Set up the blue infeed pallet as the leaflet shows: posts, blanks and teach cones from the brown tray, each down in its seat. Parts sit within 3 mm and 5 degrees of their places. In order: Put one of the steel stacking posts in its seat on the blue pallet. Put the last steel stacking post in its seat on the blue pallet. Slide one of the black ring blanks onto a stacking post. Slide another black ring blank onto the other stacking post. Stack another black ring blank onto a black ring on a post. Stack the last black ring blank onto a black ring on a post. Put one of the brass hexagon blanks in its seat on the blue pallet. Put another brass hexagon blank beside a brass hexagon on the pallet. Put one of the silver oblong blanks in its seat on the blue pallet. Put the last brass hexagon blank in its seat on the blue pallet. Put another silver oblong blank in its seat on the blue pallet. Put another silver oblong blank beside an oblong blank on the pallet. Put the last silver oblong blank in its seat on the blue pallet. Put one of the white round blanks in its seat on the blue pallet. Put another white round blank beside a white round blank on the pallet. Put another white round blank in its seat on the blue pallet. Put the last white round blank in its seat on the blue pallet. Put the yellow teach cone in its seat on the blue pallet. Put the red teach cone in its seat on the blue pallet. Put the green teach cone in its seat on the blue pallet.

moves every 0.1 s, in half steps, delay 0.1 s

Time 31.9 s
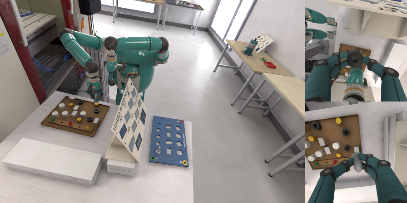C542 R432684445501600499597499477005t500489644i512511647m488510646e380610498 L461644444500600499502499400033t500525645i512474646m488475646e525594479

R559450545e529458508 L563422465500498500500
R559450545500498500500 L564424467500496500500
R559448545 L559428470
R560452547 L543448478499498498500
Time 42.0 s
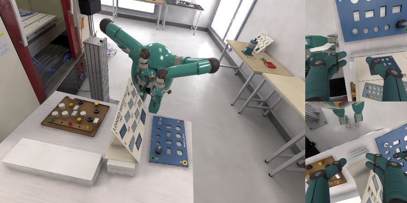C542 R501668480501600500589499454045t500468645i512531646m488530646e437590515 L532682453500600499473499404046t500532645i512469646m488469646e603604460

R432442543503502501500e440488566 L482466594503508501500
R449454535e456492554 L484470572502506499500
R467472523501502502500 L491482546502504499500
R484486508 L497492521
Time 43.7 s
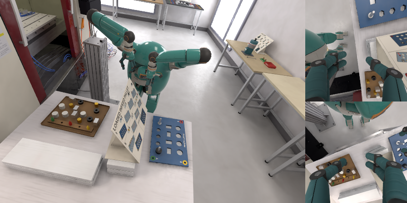C542 R474654496500600500588500452045t500468645i512531646m488530646e412587537 L516674480500600500466500406046t500532645i512469646m488469646e588596469

B497470500
B497474500
B498479499
B498486499
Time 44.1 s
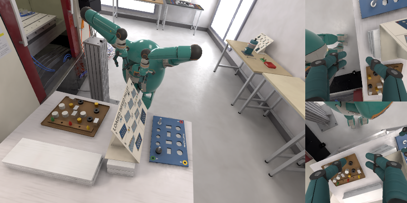C542 R462654503500600500587500452045t500468645i512531646m488530646e400587543 L504674487500600500466500406046t500532645i512469646m488469646e576596475

B499494500
hold
hold
hold
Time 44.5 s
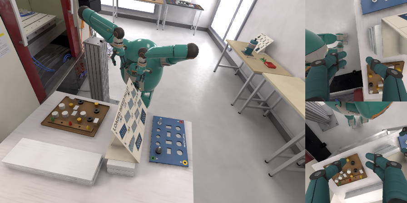C542 R459654504500600500587500451045t500468645i512531646m488530646e397587545 L501673488500600500466500406046t500532645i512469646m488469646e572596477

hold
hold
hold
hold
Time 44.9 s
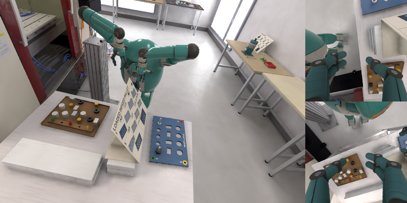C542 R459654504500600500587500451045t500468645i512531646m488530646e397587545 L501674488500600500466500406046t500532645i512469646m488469646e573596477

R489508498 L488506496
R472520494 L471512492500502500500
R449538487500502500500 L447524484500506500500
R432552482 L427532478500508500500
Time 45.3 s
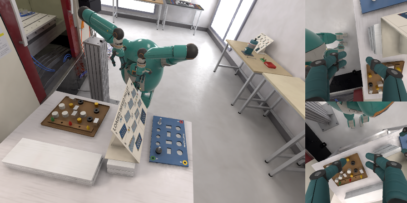C542 R457656504500600500587500451045t500468645i512531646m488530646e395588545 L499675487500600500466500406046t500532645i512469646m488469646e569596476

R422558478500504500500 L416538475500508500500
R418560479e457536518 L412540473500508500500
R418560479500502500500 L412540473500508500500
R418560479499502498500 L412540473499508503500
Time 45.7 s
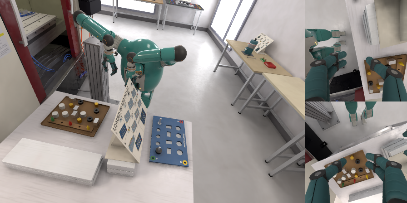C542 R440668499500600501586501449045t500468645i512531646m488530646e385597548 L482682482500600500460501408046t500532645i512469646m488469646e551600470

R418562479 L412542473499508503500
R420560478498504501500 L412540473498508501500
R420560478 L412540473498508501500e414540502
R420560478500504500500e479532511 L412540473499508503500e417542507
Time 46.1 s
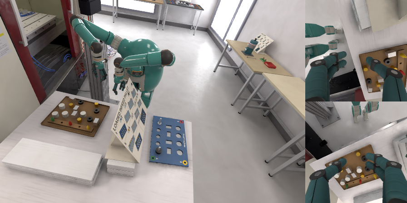C542 R422681495500600500585500448045t500468645i512531646m488530646e377606552 L462691476500600500455500411046t500532645i512469646m488469646e532608468

R420560478e480530510 L412540473499508503500
R420560478498502501500e481534507 L411540471498508501500
R418562479498502501500e483534503 L411540471498508501500
R420562478498504501500e486534500 L414542472498508501500
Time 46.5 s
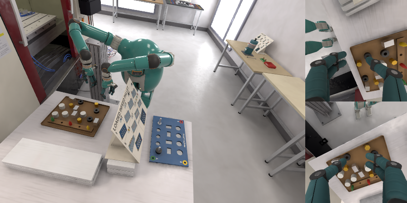C542 R405695490500600500584500446045t500468645i512531646m488530646e372613554 L443700470500600500449501414046t500532645i512469646m488469646e514619471

R426570480e489536490 L421554476500508500500
R437578483500502500500e493534485 L432566479499506503500
R459586488 L455578486499504503500
R479586492 L477580491
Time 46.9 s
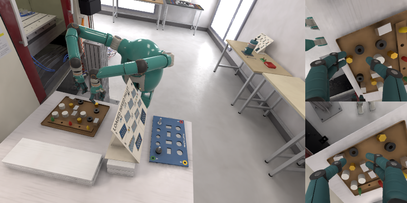C542 R389710486500600501583500444045t500468645i512531646m488530646e370621552 L426712465501600501445501417046t500532645i512469646m488469646e497635478

R493572497 L493568497
R499544498 L497542499
R500520500 L499518498
hold
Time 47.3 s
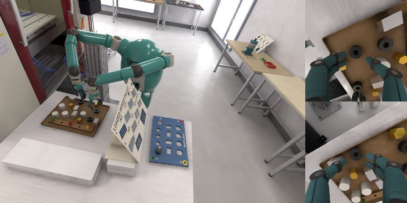C542 R386725485500600501583500444045t500468645i512531646m488530646e369628548 L423725464500600501444501417046t500532645i512469646m488469646e492646481

L500500500
hold
hold
hold
R499508498 L500508500
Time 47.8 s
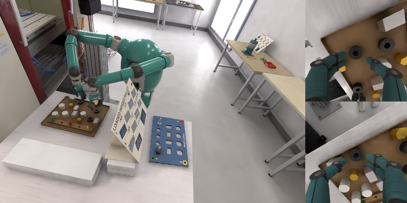C542 R385726485500600500583500444045t500468645i512531646m488530646e369629548 L423726464500600500444500417046t500532645i512469646m488469646e492647481

R498520497498502501500 L500518500
R498536497 L502532499
R499544498t500504500i500496500m500497500 L502540499497500499500t500496500i500504500m500504500
R499538498m500496500e503516486 L500536500t500495500m500505500
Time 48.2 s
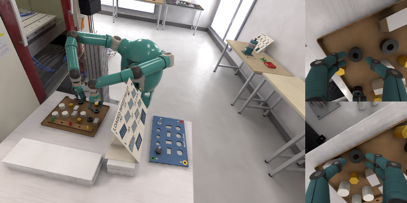C542 R385731485500600500582500443045t500468645i512531646m488530646e369631546 L423731464500600500444500417046t500532645i512469646m488469646e492649482

R500524500t500505500i500495500e504508491 L500524500500500500500i500505500
R500512500t500505500i500496500m500496500e502504496 L500512500t500495500i500504500m500505500
Ri500496500m500496500 Lt500495500i500504500m500504500
Rt500499500i500501500 Lt500501500i500501500m500501500
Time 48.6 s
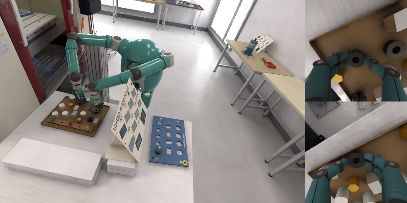C542 R385736485500600499583500444036t500473645i512527647m488526646e370634544 L423735464500600500444500417036t500527645i512474646m488474647e491653484

Rt500501500i500499500m500501500 Lt500494498i500504499m500504499
Rt500508498i500494499m500496499 Lt500487496i500509498m500509498
Rt500515496i500489497m500492498 Lt500482494i500513496m500513496
Rt500513496
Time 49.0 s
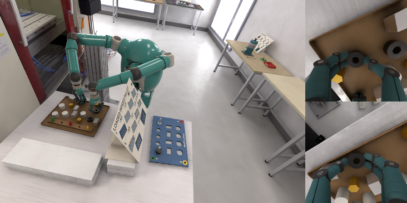C542 R385736485500600500583500444035t500474645i512526647m488525646e370634544 L423736464500600500444500417033t500526645i512475646m488475646e491653484

Rt500512496m500491498 Lt500483494i500513496m500513496
R500496500t500513496i500489497m500490498 L500496500t500483495
R500484500 L500484500
R499466498 L500466500
R500438500i500488497m500490497 L502436499
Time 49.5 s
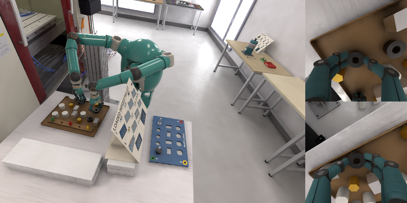C542 R385735485500600500583500444033t500475645i512526646m488525646e370633545 L423734464500600500444500417032t500525645i512475646m488475646e491652483

R503412501 L502412499
R510398501502500499500e500452526 L506396498
R520398502t500514495m500489497e506450520 L512392497
R542410502502502499500t500515495i500487497e509456514 L525396491
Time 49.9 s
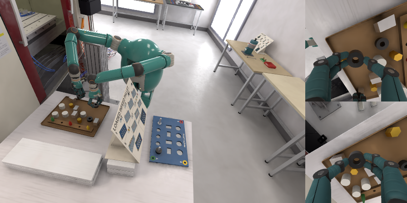C542 R386717485500600499582500443033t500475645i512526646m488525646e369625550 L424717464500600499444499417032t500525645i512475646m488475646e494640480

R565418502t500516495m500488497e514458503 L534396486
R581432505500502500500 L541402483
R588436504500502500500i500486496 L546402483
R590438504502504499500 L550402482
